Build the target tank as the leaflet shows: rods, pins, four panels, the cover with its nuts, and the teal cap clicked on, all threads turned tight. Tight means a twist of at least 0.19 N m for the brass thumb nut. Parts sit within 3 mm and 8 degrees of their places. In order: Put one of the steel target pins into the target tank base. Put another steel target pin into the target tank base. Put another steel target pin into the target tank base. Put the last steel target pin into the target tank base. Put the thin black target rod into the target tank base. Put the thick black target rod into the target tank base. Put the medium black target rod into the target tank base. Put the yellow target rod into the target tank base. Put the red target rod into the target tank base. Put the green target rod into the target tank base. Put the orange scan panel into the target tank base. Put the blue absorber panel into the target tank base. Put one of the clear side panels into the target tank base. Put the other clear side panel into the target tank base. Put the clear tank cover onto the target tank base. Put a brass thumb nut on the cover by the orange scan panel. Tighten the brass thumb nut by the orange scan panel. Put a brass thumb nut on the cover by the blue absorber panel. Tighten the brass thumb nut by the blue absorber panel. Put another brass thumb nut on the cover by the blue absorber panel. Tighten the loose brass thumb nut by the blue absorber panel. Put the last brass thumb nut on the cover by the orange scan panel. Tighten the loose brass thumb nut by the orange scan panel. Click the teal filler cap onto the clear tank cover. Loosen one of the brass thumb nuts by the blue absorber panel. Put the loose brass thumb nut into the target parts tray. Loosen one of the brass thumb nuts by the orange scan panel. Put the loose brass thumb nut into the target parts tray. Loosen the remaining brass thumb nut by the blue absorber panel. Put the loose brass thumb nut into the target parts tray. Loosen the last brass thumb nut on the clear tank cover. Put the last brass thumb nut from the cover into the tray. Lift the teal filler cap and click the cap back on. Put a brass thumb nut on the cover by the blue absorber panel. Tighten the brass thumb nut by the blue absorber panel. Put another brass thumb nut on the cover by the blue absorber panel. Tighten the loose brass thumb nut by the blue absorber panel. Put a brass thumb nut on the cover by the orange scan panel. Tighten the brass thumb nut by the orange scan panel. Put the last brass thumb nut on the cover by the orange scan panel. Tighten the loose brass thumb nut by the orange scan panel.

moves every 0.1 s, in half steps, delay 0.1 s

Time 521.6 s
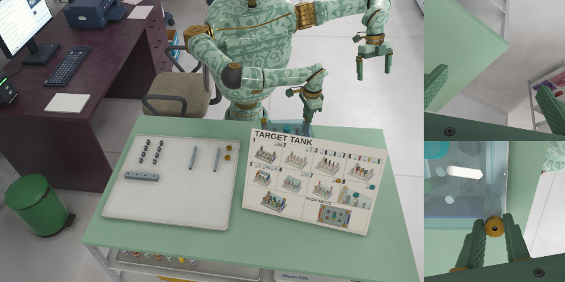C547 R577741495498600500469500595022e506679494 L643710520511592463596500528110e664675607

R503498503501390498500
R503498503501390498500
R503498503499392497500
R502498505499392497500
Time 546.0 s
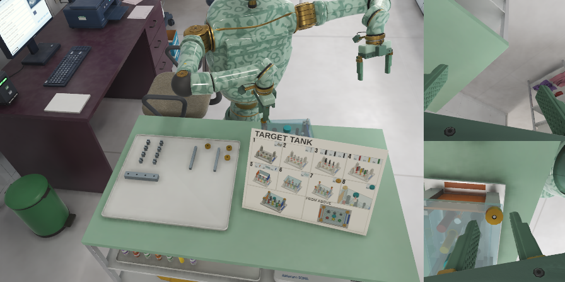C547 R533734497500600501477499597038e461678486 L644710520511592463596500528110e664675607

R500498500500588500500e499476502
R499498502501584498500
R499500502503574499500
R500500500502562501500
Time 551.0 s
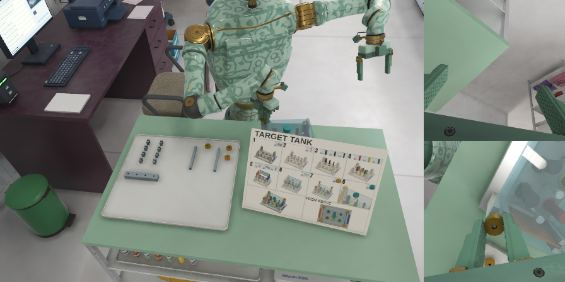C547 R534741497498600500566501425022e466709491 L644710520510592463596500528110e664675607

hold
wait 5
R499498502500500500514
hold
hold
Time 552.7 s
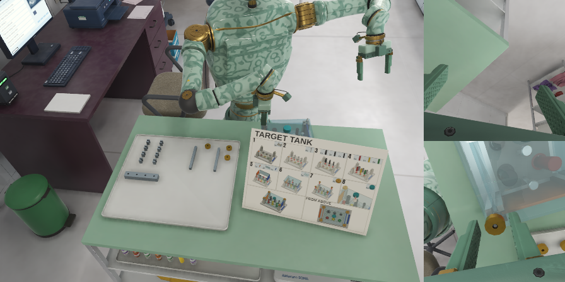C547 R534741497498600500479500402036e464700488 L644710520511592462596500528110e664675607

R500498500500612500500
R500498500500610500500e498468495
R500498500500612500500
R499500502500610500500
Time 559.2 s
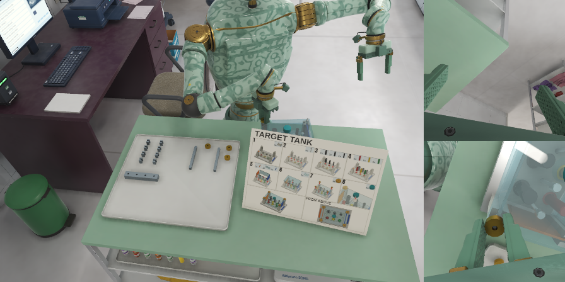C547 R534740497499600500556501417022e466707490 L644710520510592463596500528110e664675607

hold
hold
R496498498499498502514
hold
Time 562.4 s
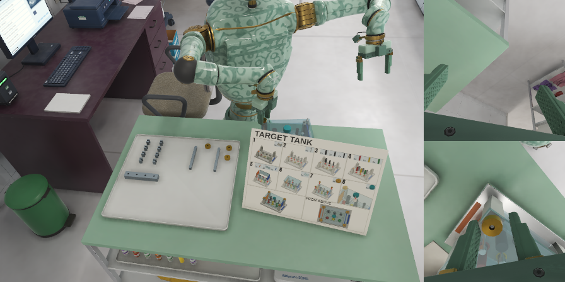C547 R534740497499600500573501569036e466663487 L644710520511592463596500528110e664675607

R500498500500574500500
R500498500500556500500
R499500502500538500500
R499500502500520500500
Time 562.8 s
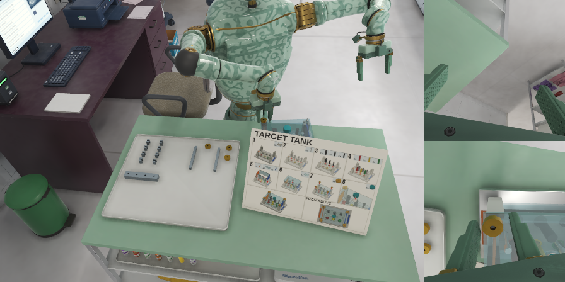C547 R534740497498600500598502518036e468657489 L644710520511592463596500528110e664675607

hold
hold
R500498500500500500464
hold
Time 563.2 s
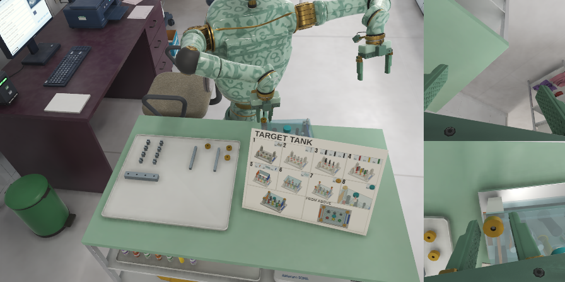C547 R533740497498600500600502509036e468657489 L644710520511592463596500528110e664675607

hold
hold
R503500503501494498500
R502498501501476498500
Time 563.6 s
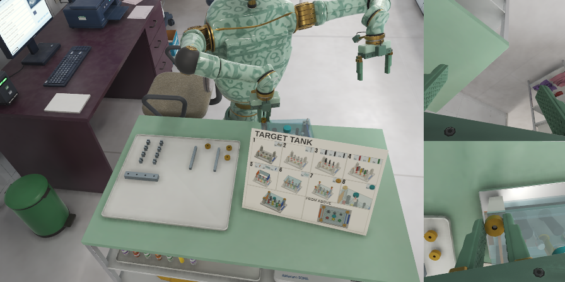C547 R533740497498600500600502509022e468656489 L643710520511592463596500528110e664675607

R502498501500458500500
R500498500500448500500
R500498500501442498500
R500498500501424498500e486534492
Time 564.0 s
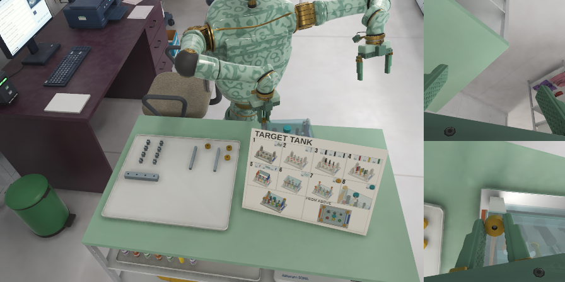C547 R533740497498600500594502535022e467659489 L644710520511592463596500528110e664675607

R500498500501404498500
R502498501501394498500
R502498501501392498500
R502498501501392498500
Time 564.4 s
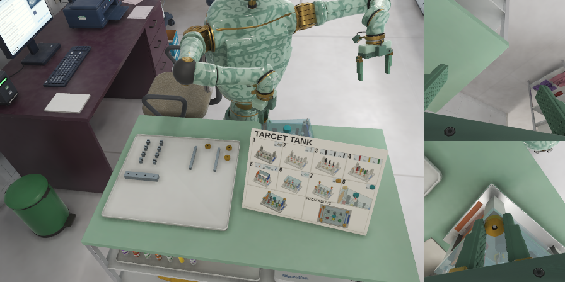C547 R533740497498600500552501585022e465666487 L644710520511592463596500528110e664675607

R502498501501392498500
R502498501501392498500
R501498503501392498500
R501498503501392498500
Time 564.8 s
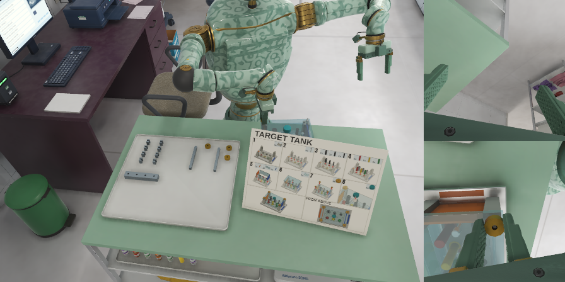C547 R533740497498600500475499597022e463673486 L644710520511592463596500528110e664675607

R503498503501392498500
R503498503501392498500
R500498504501392498500e497542501
R500498504501392498500
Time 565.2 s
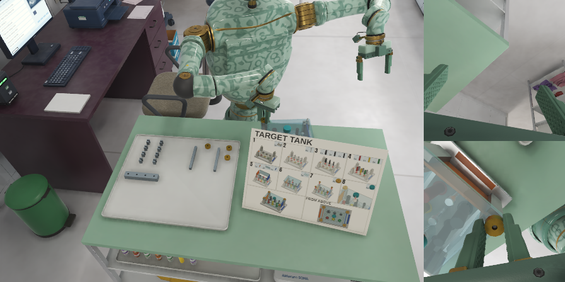C547 R533740497498600500413498549022e463680486 L644710520511592463596500528110e664675607

R500498504501392498500
R500498504501390498500
R500498504501392498500
R498498506501392498500e502540505
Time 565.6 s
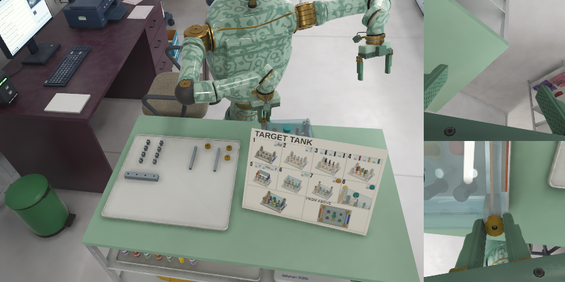C547 R534740497498600500404498471022e463688486 L644710520510592463596500528110e664675607

R498498506500390500500
R498498506502392501500
R498498504502394501500
R497498503502392501500e505542509
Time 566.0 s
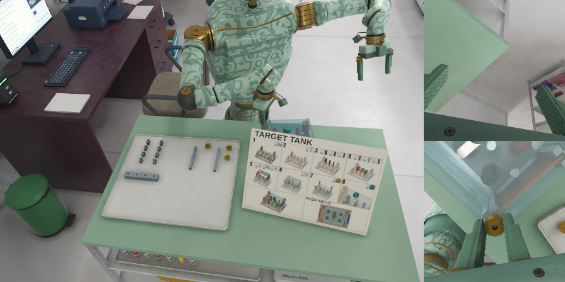C547 R534740497498600499455499411022e464696487 L644710520510592463596500528110e664675607

R497498503501394498500
R497498503501400498500
R497498503500416500500
R497498501500448500500
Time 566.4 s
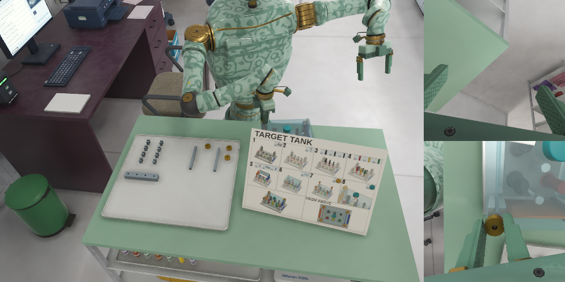C547 R534740497499600500531500405022e465704489 L644710520510592463596500528110e664675607

hold
hold
hold
R497498501500478500500
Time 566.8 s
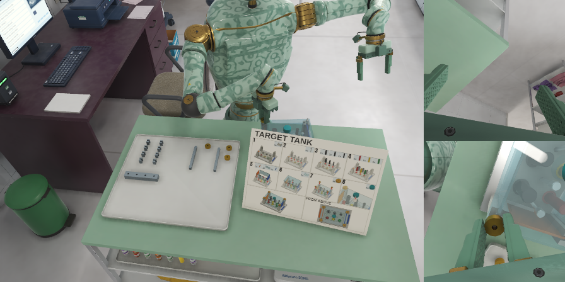C547 R534740497499600500552500414022e466706490 L644710520510592462596500528110e664675607

R497498501500460500500
R497498501500470500500
hold
hold
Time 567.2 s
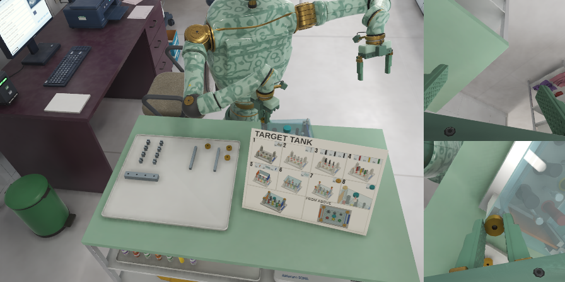C547 R534740497499600500567501426022e466708490 L644710520510592463596500528110e664675607

R497498501499502502514
hold
hold
hold
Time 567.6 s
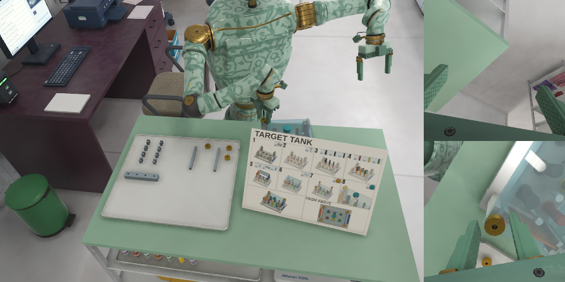C547 R534740497498600500568501426036e466707490 L644710520511592463596500528110e664675607

R500500500500508500500
R500500500500546500500e496494498
R499500502500588500500
R499498502500606500500
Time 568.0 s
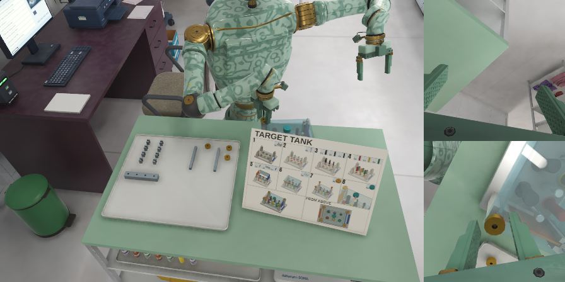C547 R534740497498600500556501417036e466706490 L644710520511592462596500528110e664675607

R500498500500610500500
R500498500500612500500e491466492
R499498502500610500500
R499498502500612500500
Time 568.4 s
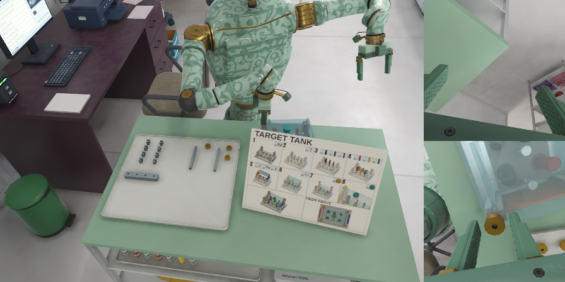C547 R534740497498600500479500402036e464698488 L644710520511592463596500528110e664675607

R500498500498612499500
R500500500500610500500
R499500502500610500500e497470497
R499498502500610500500
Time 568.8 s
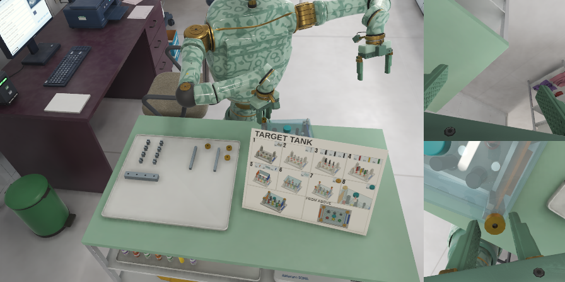C547 R534740497498600500413499450036e463690486 L644710520511592463596500528110e664675607

R501498503500610500500
R502498501500610500500
R500498500500612500500
R499498502500610500500
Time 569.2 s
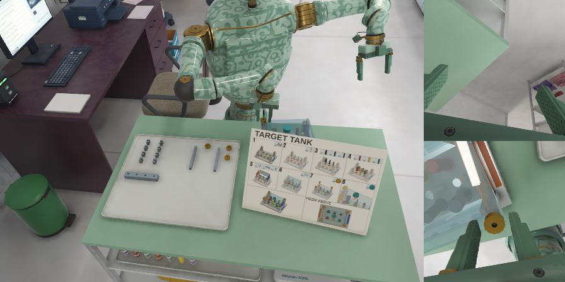C547 R534740497499600500405499531036e463682486 L644710520511592463596500528110e664675607

R499498502500610500500e502470501
R499498502502610501500
R500500500502610501500
R500500500500610500500
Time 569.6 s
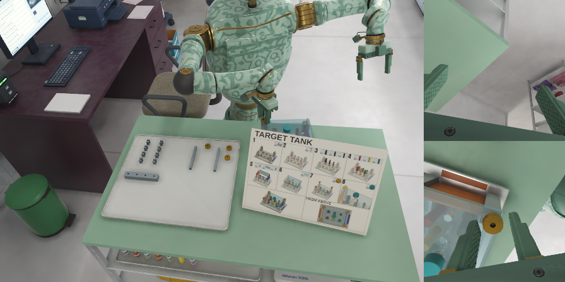C547 R534740497498600500459499591036e463675486 L644710520511592463596500528110e664675607

R499498502500610500500
R499498502500610500500
R501498503500610500500
R501498503500606500500
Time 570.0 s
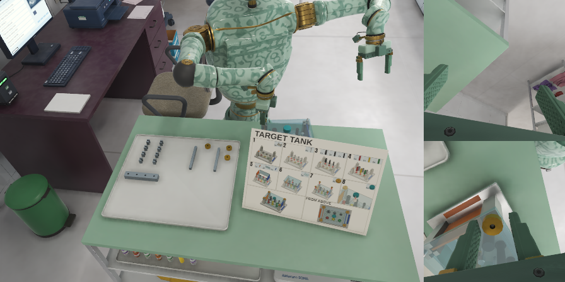C547 R533740497498600500540501592036e465667487 L644710520511592463596500528110e664675607

R500498500500602500500
R500500500500590500500e507480505
R500500500500574500500
R499500502500556500500
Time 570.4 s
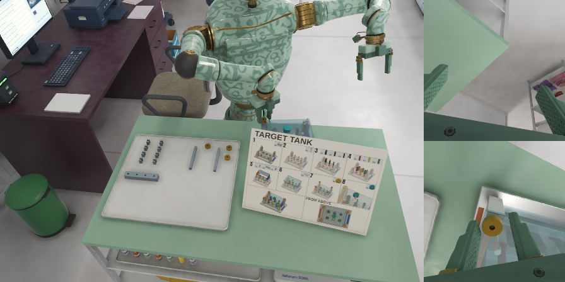C547 R534740497498600500592502540036e467660488 L644710520511592462596500528110e664675607

R499498502500538500500
R499498502500520500500
hold
hold
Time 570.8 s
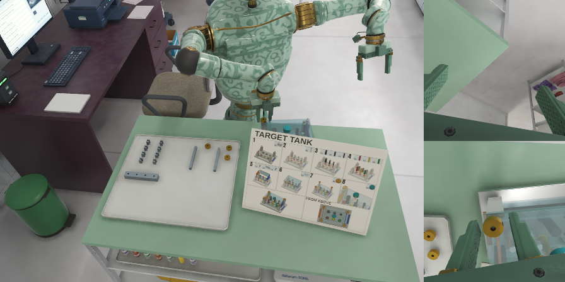C547 R534740497498600500600502509036e468657489 L644710520511592462596500528110e664675607

R500500500500500500464
hold
hold
hold
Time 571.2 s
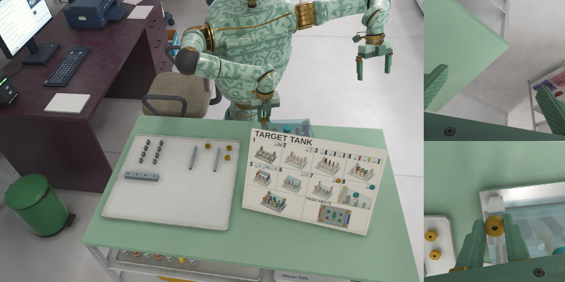C547 R533740497498600500600502509022e468657489 L643710520511592463596500528110e663675607

R504498502501496498500
R502498501501476498500
R502498501501456498500
R500498500501448498500
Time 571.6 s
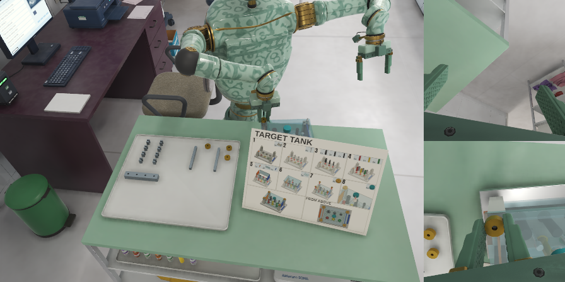C547 R533740497498600500599502516022e468658489 L643710520511592463596500528110e664675607

R500498500501442498500
R501498498501422498500
R501498498501404498500
R502498501501394498500
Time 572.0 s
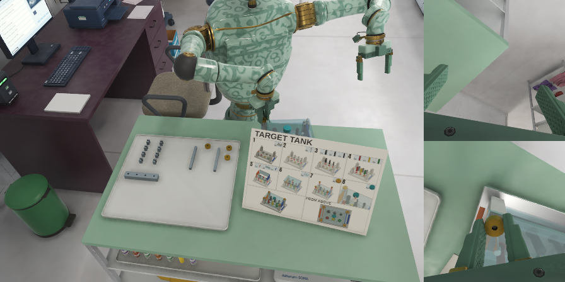C547 R533740497498600500581502559022e466662488 L644710520511592462596500528110e664675607

R502498501501392498500
R502498501501390498500
R502498501501392498500
R502498501501392498500
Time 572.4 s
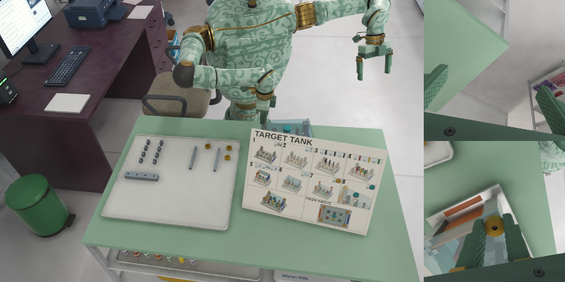C547 R533740497498600500514500599022e464670486 L644710520511592463596500528110e664675607

R503498503501392498500
R503498503501392498500
R503498503501390498500
R502498505501392498500
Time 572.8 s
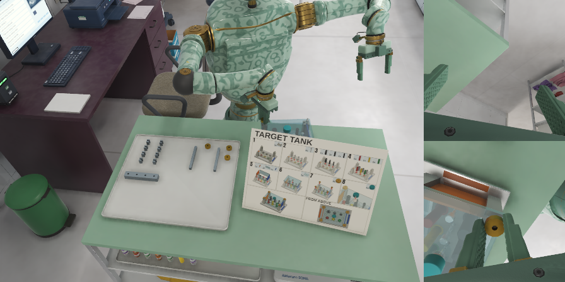C547 R533740497498600500439499579022e463677486 L644710520511592463596500528110e664675607

R502498505501392498500e497542501
R500498504501392498500
R500498504501390498500
R499498506503390499500
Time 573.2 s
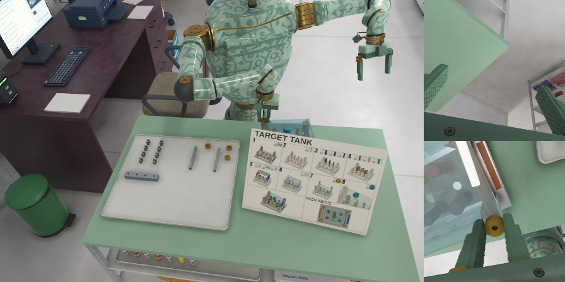C547 R533740497498600499401498511022e463684486 L644710520510592463596500528110e663675607

R499498506503392499500
R498498506500392500500e503540503
R498498506500390500500
R498498506503392499500
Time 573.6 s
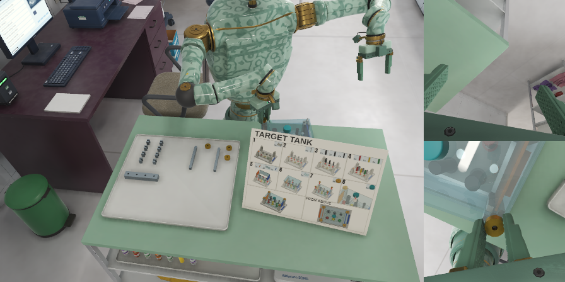C547 R534740497498600499423498436022e463692486 L644710520510592463596500528110e664675607

R496498505503390499500
R497498503502392501500
R497498503500392500500e509538510
R497498503500400500500
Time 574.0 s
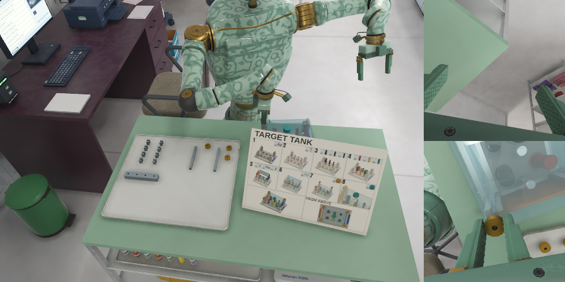C547 R534740497498600500493500400022e464699488 L644710520510592463596501528110e664675607

R497498503500414500500
R496498500500448500500
hold
R496498500500496500500
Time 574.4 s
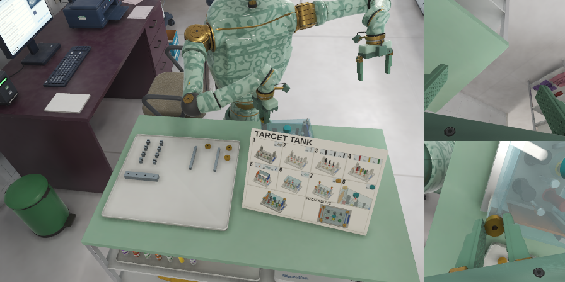C547 R534740497499600500550500413022e465705489 L644710520510592463596501528110e664675607

hold
hold
R496498500500478500500
R496498500500460500500
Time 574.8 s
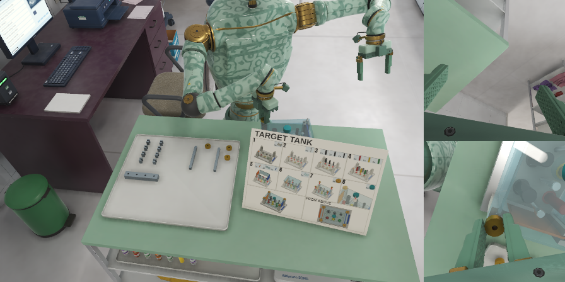C547 R534740497499600500552500415022e465706490 L644710520510592463596500528110e664675607

R496498500500470500500
hold
hold
R496498500499500502514
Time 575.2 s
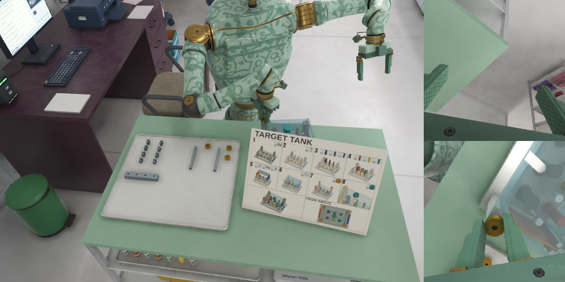C547 R534740497499600500568501426022e466707490 L644710520510592463596500528110e664675607

hold
hold
hold
R502500501500508500500e502506501
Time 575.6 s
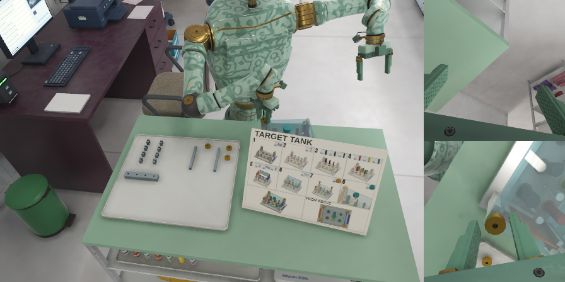C547 R533740497498600500568501427036e466707490 L643710520511592462596500528110e663675607

R502500501500546500500e499492497
R500498500500588500500
R500498500500608500500
R499498502500612500500e491466490
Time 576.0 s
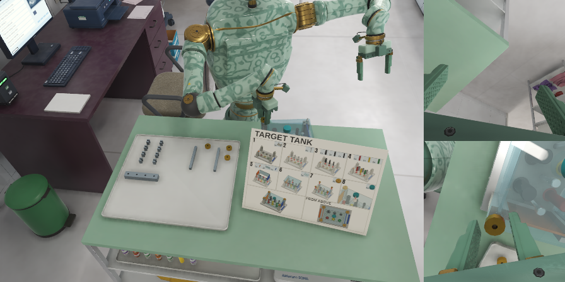C547 R534740497498600500540501408036e465704489 L644710520511592462596500528110e664675607

R499498502500610500500
R499498502500610500500
R500498500500610500500
R500498500500610500500
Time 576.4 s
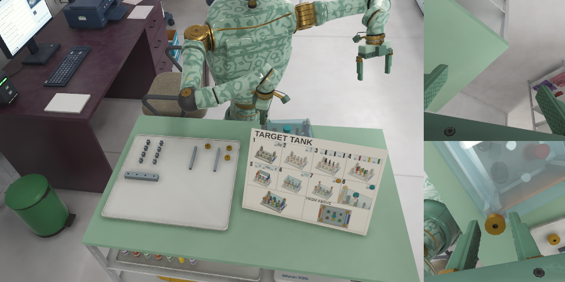C547 R534740497498600500459499409036e464696487 L644710520511592463596500528110e664675607

R499498502500612500500e497468497
R499500502500610500500
R499500502500612500500
R500498500500612500500
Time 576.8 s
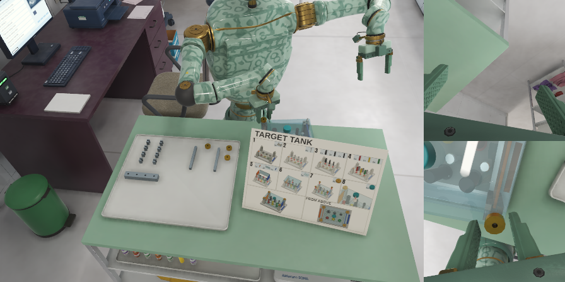C547 R534740497499600500405499469036e463688486 L644710520511592462596500528110e664675607

R502498501500610500500
R502498501500610500500
R499498502500612500500
R499498502502610501500e502470501
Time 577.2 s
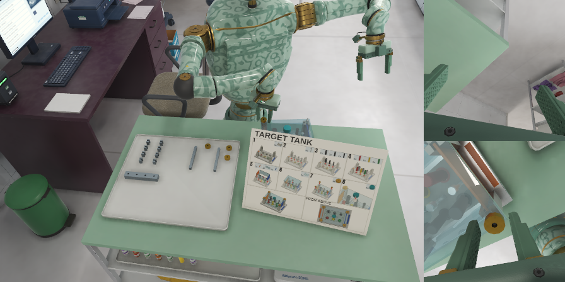C547 R534740497499600500414499550036e463680486 L644710520511592463596500528110e664675607

R499498502502610501500
R500500500500610500500
R500500500500610500500
R499498502500612500500
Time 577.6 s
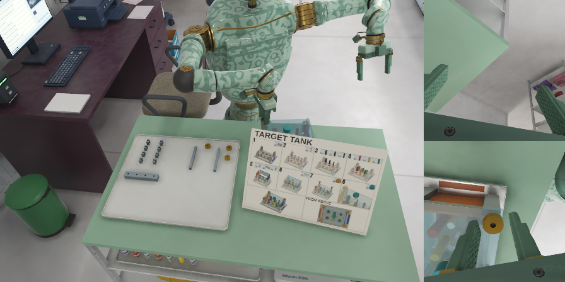C547 R534740497499600500478500598036e464672486 L644710520511592463596500528110e664675607

R499498502500612500500
R501498503500610500500
R501498503502604501500
R500498500502602501500
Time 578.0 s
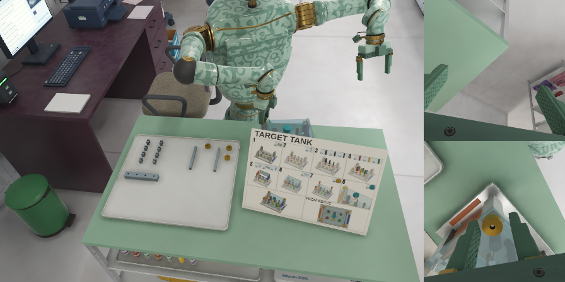C547 R534740497499600500557501582036e466664487 L644710520511592463596500528110e664675607

R500500500500590500500e506474507
R499500502500576500500
R499498502500556500500
R500498500500540500500
